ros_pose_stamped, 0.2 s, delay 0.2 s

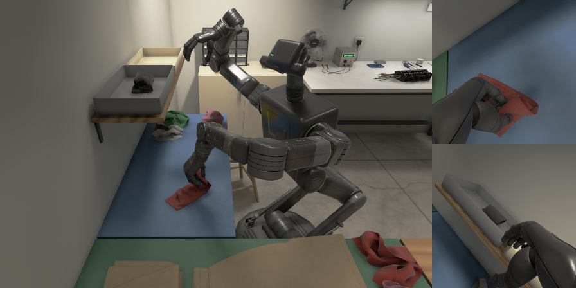R 347 -301 1221, 39 1 -92, 92 1 39, 62, tips 15 8 124, 21 85 125, 4 85 125, -12 86 121, -27 88 110. L 449 -14 843, -32 4 -95, -94 12 33, 6, tips 15 -35 125, 21 -57 126, 4 -55 126, -13 -50 122, -28 -50 109. Base. Camera 702 760 1538, -32 -77 -55, -92 39 0
right_pose: {position: {x: 0.3467, y: -0.3010, z: 1.2212}, orientation: {x: 0.690, y: 0.697, z: 0.142, w: 0.138}}
right_gripper: {position: 0.0623}
right_thumb: {thumb_x: 0.0150, thumb_y: 0.0080, thumb_z: 0.1242}
right_index: {index_x: 0.0211, index_y: 0.0852, index_z: 0.1254}
right_middle: {middle_x: 0.0037, middle_y: 0.0855, middle_z: 0.1249}
right_ring: {ring_x: -0.0122, ring_y: 0.0861, ring_z: 0.1213}
right_little: {little_x: -0.0273, little_y: 0.0881, little_z: 0.1095}
left_pose: {position: {x: 0.4486, y: -0.0140, z: 0.8430}, orientation: {x: 0.652, y: -0.740, z: -0.122, w: 0.111}}
left_gripper: {position: 0.0060}
left_thumb: {thumb_x: 0.0155, thumb_y: -0.0351, thumb_z: 0.1254}
left_index: {index_x: 0.0210, index_y: -0.0571, index_z: 0.1258}
left_middle: {middle_x: 0.0040, middle_y: -0.0551, middle_z: 0.1264}
left_ring: {ring_x: -0.0129, ring_y: -0.0499, ring_z: 0.1217}
left_little: {little_x: -0.0278, little_y: -0.0504, little_z: 0.1093}
base: {forward: 0.0000, left: 0.0000, turn_left: 0.000}

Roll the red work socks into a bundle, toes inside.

right_pose: {position: {x: 0.3466, y: -0.3008, z: 1.2212}, orientation: {x: 0.690, y: 0.697, z: 0.142, w: 0.138}}
right_gripper: {position: 0.0624}
right_index: {index_x: 0.0212, index_y: 0.0859, index_z: 0.1246}
right_middle: {middle_x: 0.0037, middle_y: 0.0857, middle_z: 0.1247}
right_ring: {ring_x: -0.0122, ring_y: 0.0859, ring_z: 0.1213}
right_little: {little_x: -0.0272, little_y: 0.0885, little_z: 0.1087}
left_pose: {position: {x: 0.4479, y: -0.0150, z: 0.8512}, orientation: {x: 0.676, y: -0.691, z: -0.182, w: 0.181}}
left_gripper: {position: 0.0000}
left_thumb: {thumb_x: 0.0164, thumb_y: -0.0551, thumb_z: 0.1187}
left_index: {index_x: 0.0203, index_y: -0.0479, index_z: 0.1227}
left_middle: {middle_x: 0.0042, middle_y: -0.0498, middle_z: 0.1234}
left_ring: {ring_x: -0.0126, ring_y: -0.0497, ring_z: 0.1215}
left_little: {little_x: -0.0277, little_y: -0.0506, little_z: 0.1093}
base: {forward: 0.0001, left: -0.0001, turn_left: 0.000}
